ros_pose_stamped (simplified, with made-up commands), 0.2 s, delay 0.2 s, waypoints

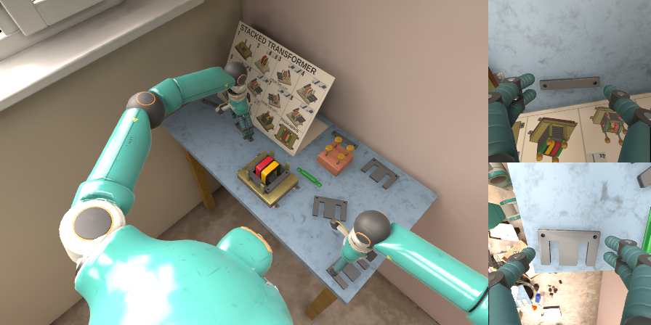R 329 -213 54, 0 0 -100, 96 -29 0, 91, tips 0 -54 146, 12 53 147, -12 53 147. L 598 285 52, -1 -1 -100, 53 85 -1, 90, tips 0 54 146, 12 -53 147, -12 -53 147. Base. Camera 11 -130 916, 44 31 -84, 51 -86 -6
right_pose: {position: {x: 0.3290, y: -0.2125, z: 0.0537}, orientation: {x: 0.804, y: 0.595, z: 0.001, w: 0.002}}
right_gripper: {position: 0.0906}
right_thumb: {thumb_x: 0.0000, thumb_y: -0.0543, thumb_z: 0.1457}
right_index: {index_x: 0.0115, index_y: 0.0533, index_z: 0.1468}
right_middle: {middle_x: -0.0115, middle_y: 0.0534, middle_z: 0.1465}
left_pose: {position: {x: 0.5976, y: 0.2849, z: 0.0522}, orientation: {x: -0.278, y: -0.961, z: 0.005, w: 0.003}}
left_gripper: {position: 0.0895}
left_thumb: {thumb_x: 0.0000, thumb_y: 0.0539, thumb_z: 0.1458}
left_index: {index_x: 0.0115, index_y: -0.0526, index_z: 0.1467}
left_middle: {middle_x: -0.0115, middle_y: -0.0528, middle_z: 0.1469}
base: {forward: 0.0000, left: 0.0000, turn_left: 0.000}

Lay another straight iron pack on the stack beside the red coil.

right_pose: {position: {x: 0.3288, y: -0.2121, z: 0.0541}, orientation: {x: 0.804, y: 0.595, z: 0.001, w: 0.001}}
right_gripper: {position: 0.0910}
right_thumb: {thumb_x: 0.0000, thumb_y: -0.0535, thumb_z: 0.1454}
right_index: {index_x: 0.0115, index_y: 0.0529, index_z: 0.1460}
right_middle: {middle_x: -0.0115, middle_y: 0.0538, middle_z: 0.1465}
left_pose: {position: {x: 0.5962, y: 0.2845, z: 0.0259}, orientation: {x: -0.283, y: -0.959, z: 0.006, w: 0.005}}
left_gripper: {position: 0.0896}
left_thumb: {thumb_x: 0.0000, thumb_y: 0.0541, thumb_z: 0.1458}
left_index: {index_x: 0.0115, index_y: -0.0530, index_z: 0.1467}
left_middle: {middle_x: -0.0115, middle_y: -0.0532, middle_z: 0.1469}
base: {forward: -0.0001, left: 0.0005, turn_left: -0.001}
